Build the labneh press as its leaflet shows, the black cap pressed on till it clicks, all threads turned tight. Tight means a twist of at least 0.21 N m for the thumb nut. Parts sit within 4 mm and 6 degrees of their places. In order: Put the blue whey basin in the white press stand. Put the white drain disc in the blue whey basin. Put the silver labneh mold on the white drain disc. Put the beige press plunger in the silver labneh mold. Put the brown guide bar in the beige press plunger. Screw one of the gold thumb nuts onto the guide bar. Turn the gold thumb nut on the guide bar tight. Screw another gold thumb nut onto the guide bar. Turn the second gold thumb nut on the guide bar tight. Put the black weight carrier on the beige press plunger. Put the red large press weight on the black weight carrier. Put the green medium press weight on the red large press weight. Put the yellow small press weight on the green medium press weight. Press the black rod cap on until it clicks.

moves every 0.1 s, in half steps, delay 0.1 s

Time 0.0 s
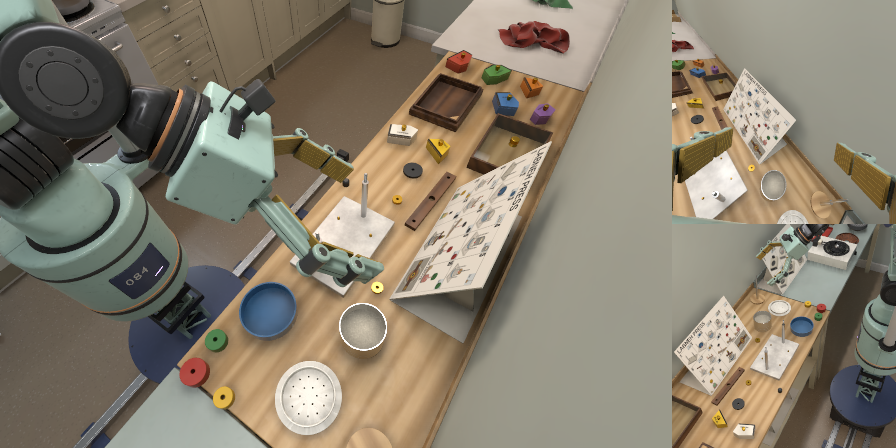C556 R506599321574567503516487402176e379448349

hold
B500497504
B500488514
B500476527
B499464540
B497454551
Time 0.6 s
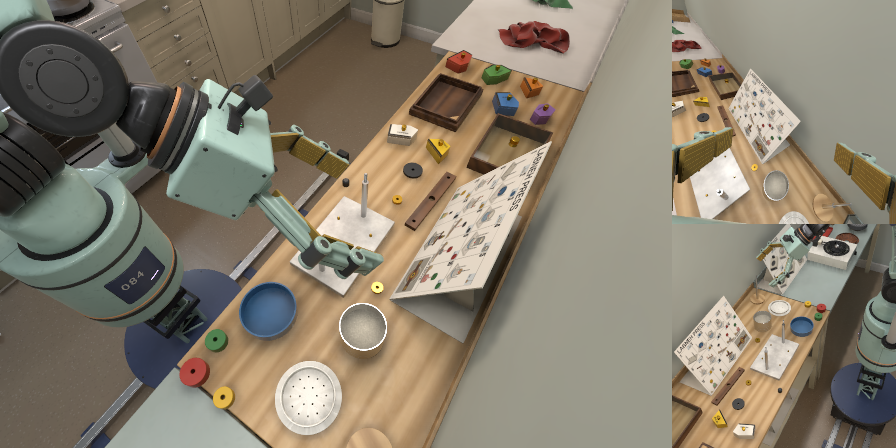C556 R504599325573567508523486404176e375448344

B495446560
B493441566
B489439568
B485440569
B484444566
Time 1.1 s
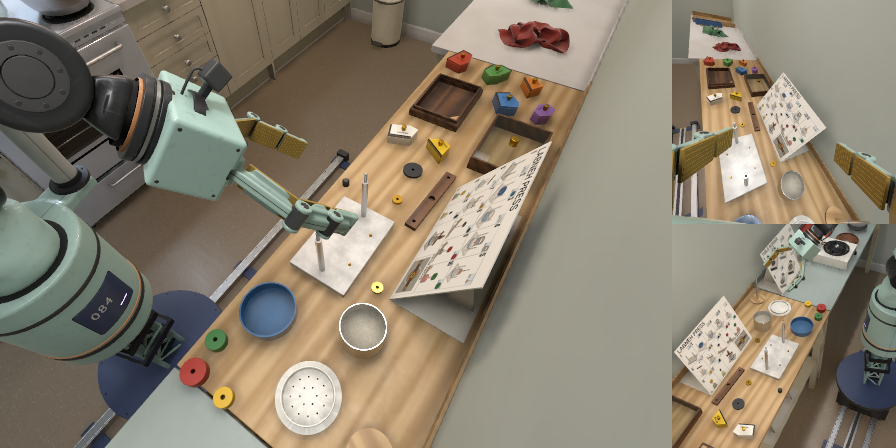C556 R489599340569567526546486412176e359448327

B483449561
B482457553
B484467542
B489477529
B494488516
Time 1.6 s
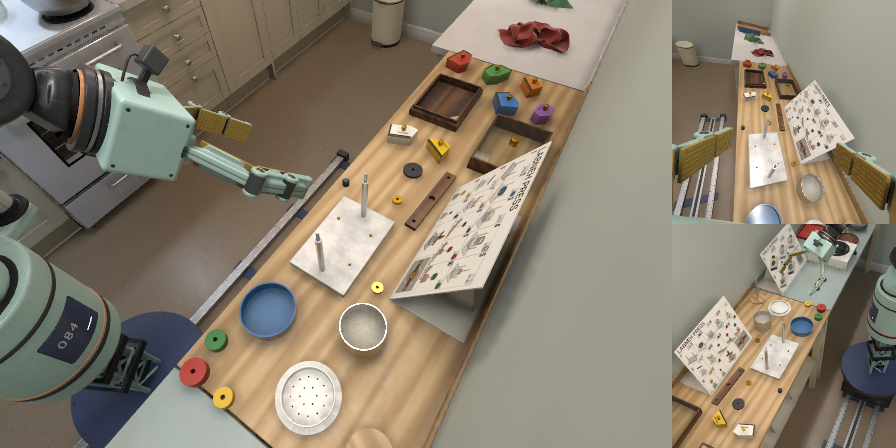C556 R472599351564567538561486422176e346448314

hold
hold
hold
hold
hold
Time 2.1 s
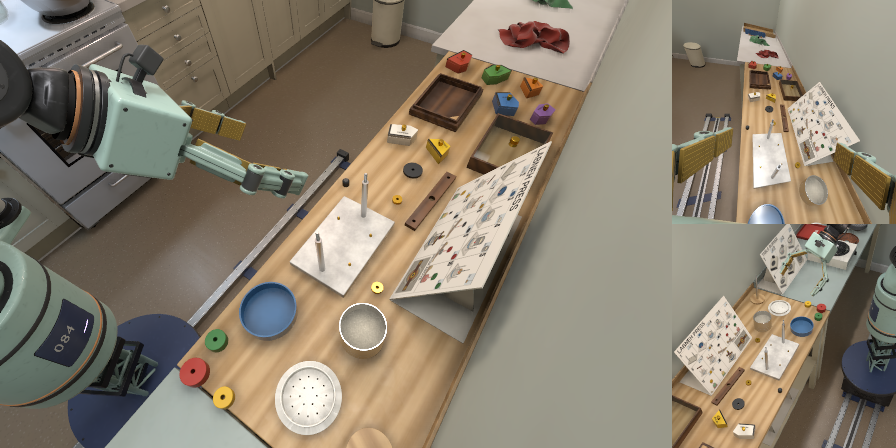C556 R471599352563567539563487423176e346448314

hold
R495518495498496500500
R492536491494490501500
R494538491490478502500
R495528493486468502500
R495524493482462503500
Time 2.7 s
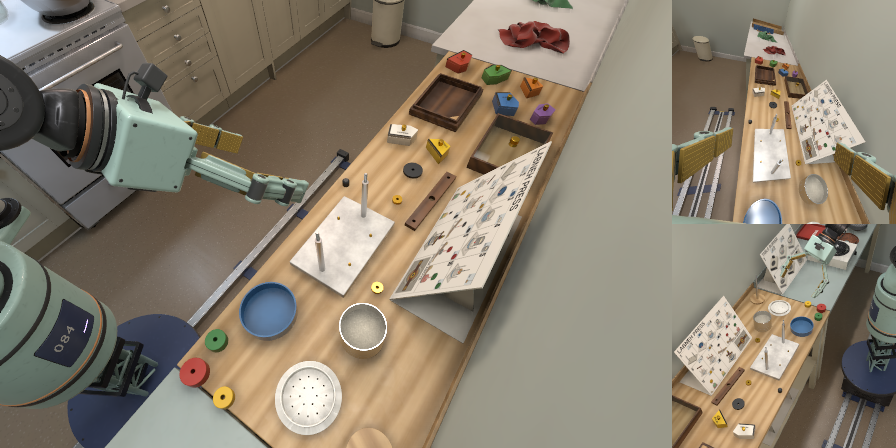C556 R470605350558570543572483432176e354450312

R493528495481460505500
R493528493481458505500
R492528491481456505500
R492530491481452505475
R493534493479448505500
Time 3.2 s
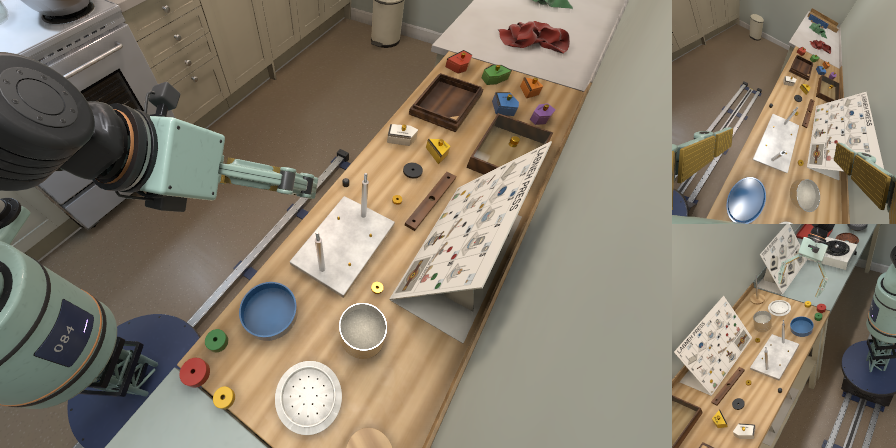C556 R467612348537579549592475471176e365453310

R492538491477444508500
R491540491477436508500
R490542489475428508500
R488548486473420508500
R486554486471412511500
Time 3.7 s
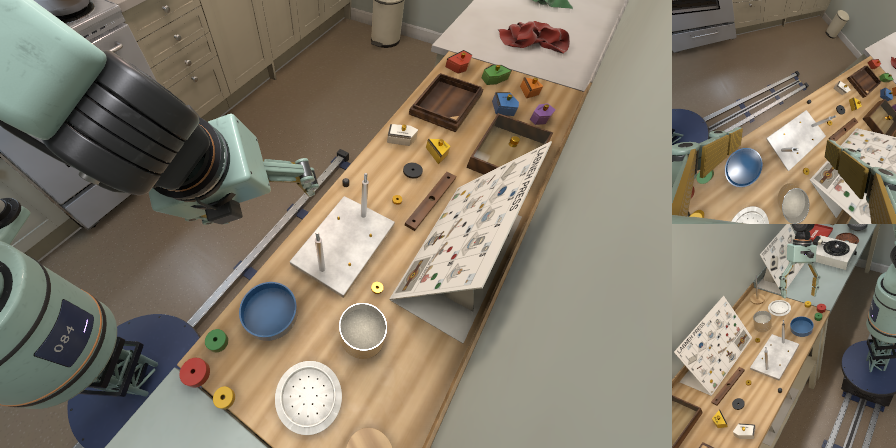C556 R465623345503591542592481535151e384461311

R487558484472404513500
R485560484472398515500
R485560484472396515500
R485560484474396514500
R485560484474394514500
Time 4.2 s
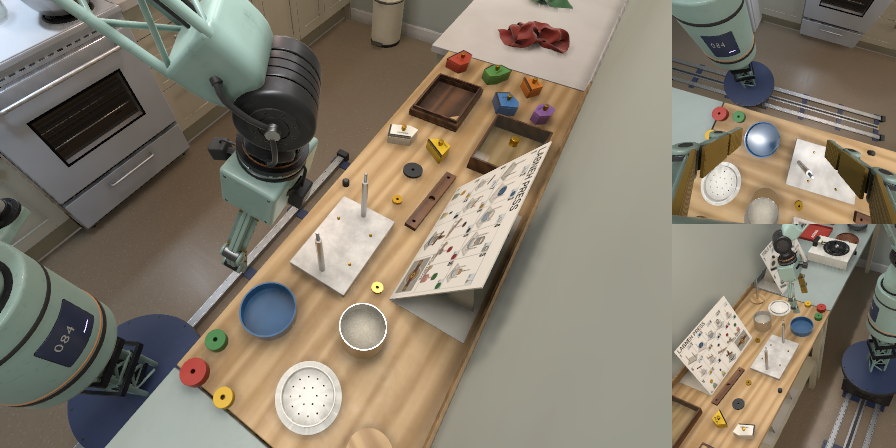C556 R461639340469595504524504597151e407475327

R488560486474394514500
R486558486476394516500
R486558486478394516500
R486558486480396513500
R486554488482398513500
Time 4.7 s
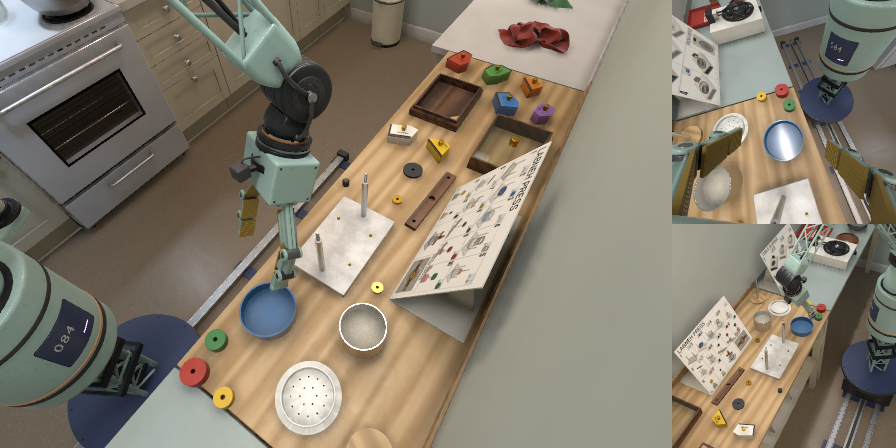C556 R458655334476586456430517570151e415486351

R486550490484404513500
R489544492487416510500
R489540492491424509500
R489538492493430509500
R489536494495436509500
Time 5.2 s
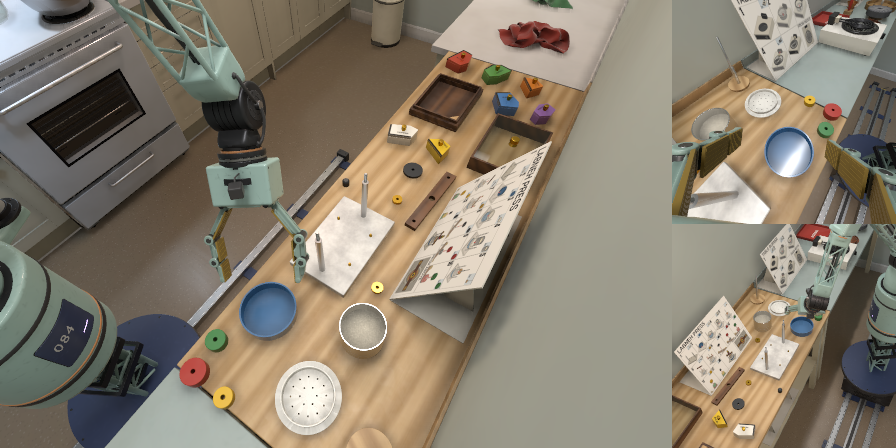C556 R456668330512579439401510493151e413490365

R489532496497442509500
R491528495497446509500
R491532493497454509500
R490542489499466506500
R491548491501478504500
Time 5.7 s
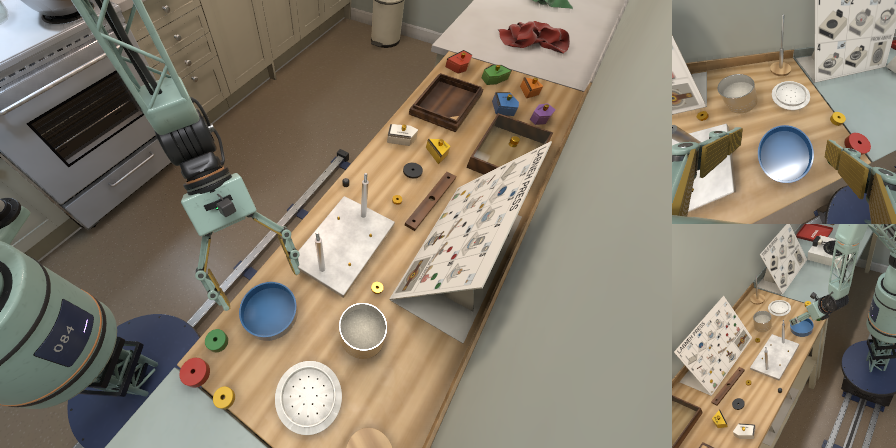C556 R454678329534578448416501446151e417495368

R491548493
R495536495
R497518496
hold
R500498500
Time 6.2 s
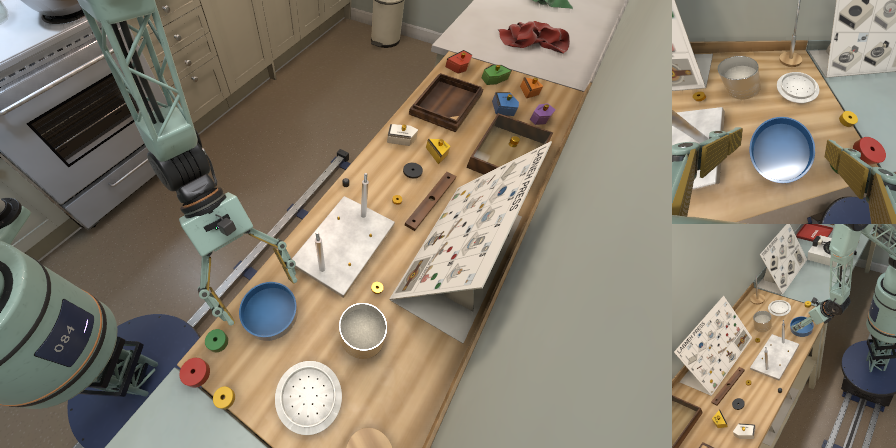C556 R452687327537579450420500440151e423502370

hold
R502508500
R504526499
R504540497
R500546498
